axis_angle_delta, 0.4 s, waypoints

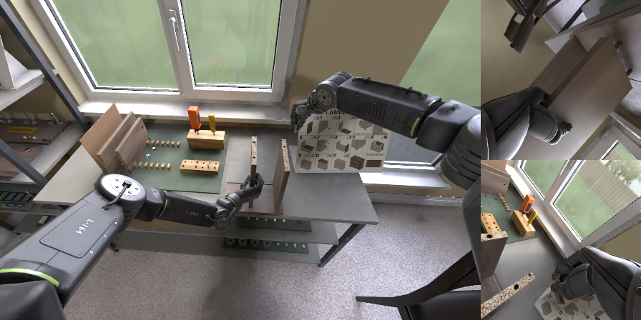R 694 -146 1087, 0 0 -100, 94 34 0, 2, tips 13 31 105, 20 46 106, 6 45 105, -8 34 54, -18 33 48. L 599 -7 913, 100 -6 5, 6 99 13, 9, tips 16 -28 103, 18 -50 106, 4 -49 106, -10 -53 101, -25 -52 93. Base. Head 4 47. Camera 136 5 1509, 68 5 -73, 7 -100 0

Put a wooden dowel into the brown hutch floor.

right position: 0.0 0.0 0.0; gripper: 0.1; thumb: 0.0 0.1 0.0; index: 0.0 -0.1 -0.1; middle: 0.0 0.0 0.0; ring: 0.0 0.0 0.0; little: 0.0 0.0 0.0
left position: -0.1 0.0 -0.6; gripper: 0.0; thumb: 0.5 -4.5 -3.5; index: -0.2 3.1 -1.9; middle: 0.0 1.7 -1.0; ring: 0.0 0.0 0.0; little: 0.0 0.0 0.0
base: 0.0 0.0 0.0
